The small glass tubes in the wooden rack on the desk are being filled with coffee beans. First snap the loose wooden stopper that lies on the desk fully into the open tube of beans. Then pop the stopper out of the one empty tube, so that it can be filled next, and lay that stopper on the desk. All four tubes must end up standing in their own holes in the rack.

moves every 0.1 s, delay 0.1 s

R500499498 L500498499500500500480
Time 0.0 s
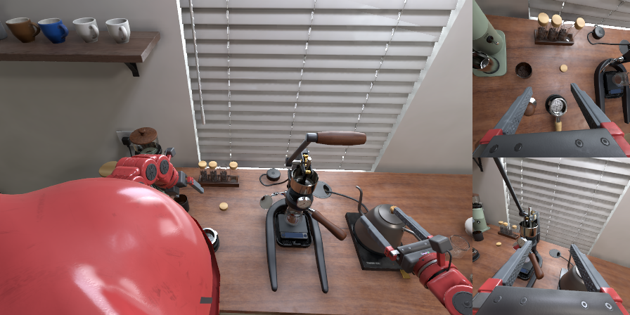C543 R590640345482522596597491521080e572650249 L460678392526590535596474497080e434632322

L505493501502501501500
L512484506506503503500e502489501
L522472512510506505500
L530463517513508506500
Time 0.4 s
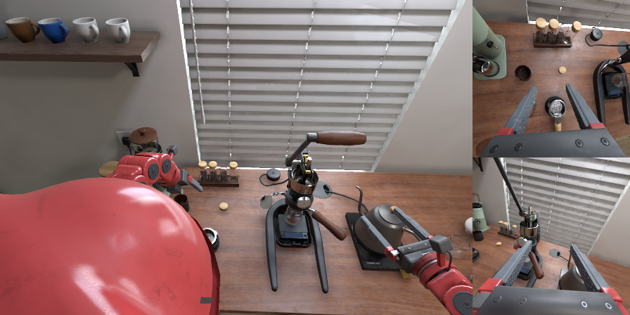C543 R590640345482522596597491521080e572650249 L463675393525589538597476494060e434631322

L535456521516510507500
L539452523517511508500
L538452523517511508500
L537453522517510507500
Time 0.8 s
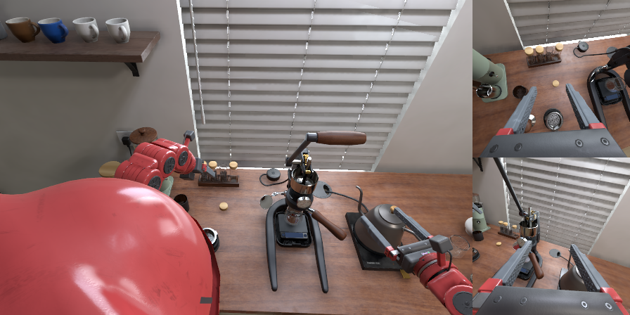C543 R590640345482522596597491521080e572650249 L474661401522583551597487480060e438624325

L533458518515509506500
L528465515513507505500e517490511
L519475510509505504500e512494507
Le508499504
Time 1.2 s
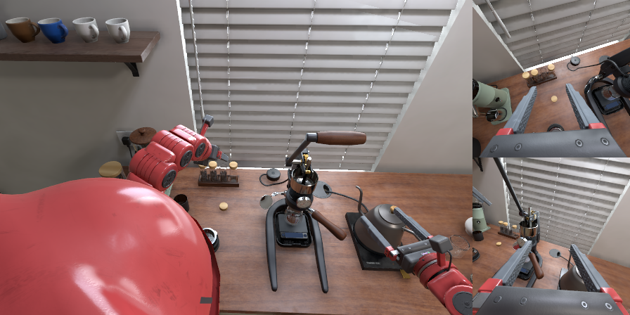C543 R590640345482522596597491521080e572650249 L485647407522576562595498469060e443619329

hold
hold
R500498499
hold
hold
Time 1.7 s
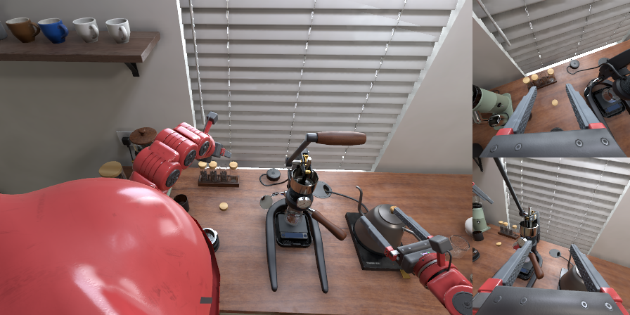C543 R590640345482522596597491521080e572650249 L487646408522574563595500468060e445618330

hold
L500498497
L500497497
hold
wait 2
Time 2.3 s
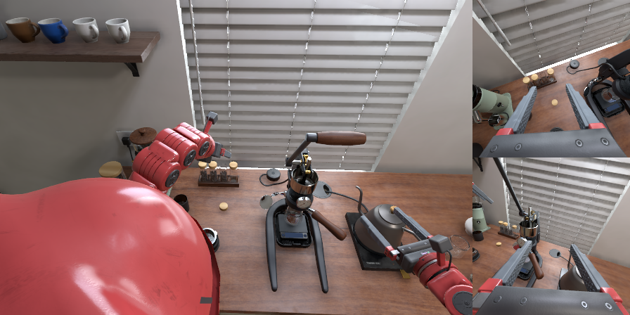C543 R590640345482522596597491521080e572650249 L487645408522574563595500468060e445618330

L500499498
R500502498 L500501498
R500506498e500508500 L500506498e501508501
R500512498e501514500 L500511498e501514501
R500518499e501520501 L500517499e501520501
R500522499e501524501 L500522499e501524501
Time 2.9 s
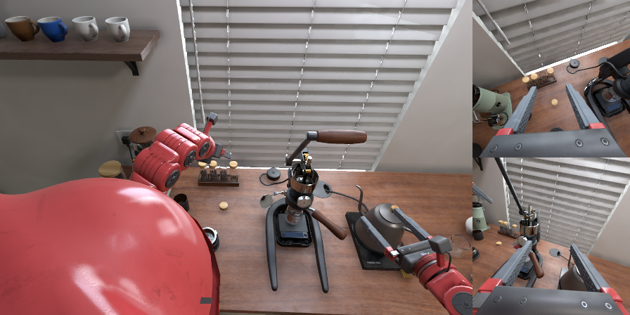C543 R590640345482522596597491520080e572650249 L487646408522574563595500467060e445618330

R500528499e500528500 L500528499e501528500
R500532498e499531499 L500533498e501531498
R500532498e499531499 L500532498e501531499
R500529499e500529500 L500529498e501530500
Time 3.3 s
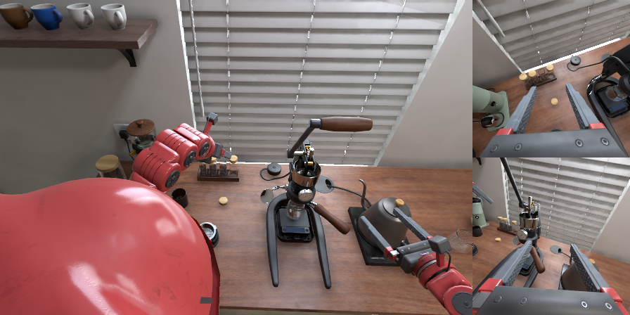C543 R590641345482522596597491521080e572650249 L487646408522574563595500467060e445618330

R500527499e501528500 L499526499e501528501
R500526499e501527500 L499525499e501528501
R500525499e501527500 L499524499e501527501
R500525499e501527500 L500525498e501527501
